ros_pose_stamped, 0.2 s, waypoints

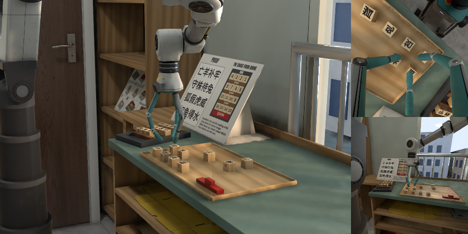R 428 -131 849, 1 0 -100, -6 100 0, 42, tips 0 -27 199, 24 13 200, -23 14 199. Base. Camera -399 -1488 1267, 52 83 -22, 85 -53 0
pose: {position: {x: 0.4278, y: -0.1307, z: 0.8486}, orientation: {x: -0.029, y: 1.000, z: 0.001, w: 0.006}}
gripper: {position: 0.0419}
thumb: {thumb_x: 0.0000, thumb_y: -0.0275, thumb_z: 0.1995}
index: {index_x: 0.0238, index_y: 0.0135, index_z: 0.1996}
middle: {middle_x: -0.0234, middle_y: 0.0139, middle_z: 0.1993}
base: {forward: 0.0000, left: 0.0000, turn_left: 0.000}

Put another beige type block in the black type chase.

pose: {position: {x: 0.4063, y: -0.2074, z: 0.8448}, orientation: {x: -0.013, y: 1.000, z: -0.002, w: 0.003}}
gripper: {position: 0.0420}
thumb: {thumb_x: 0.0000, thumb_y: -0.0270, thumb_z: 0.1995}
index: {index_x: 0.0243, index_y: 0.0138, index_z: 0.1996}
middle: {middle_x: -0.0234, middle_y: 0.0141, middle_z: 0.1992}
base: {forward: 0.0000, left: -0.0002, turn_left: 0.000}
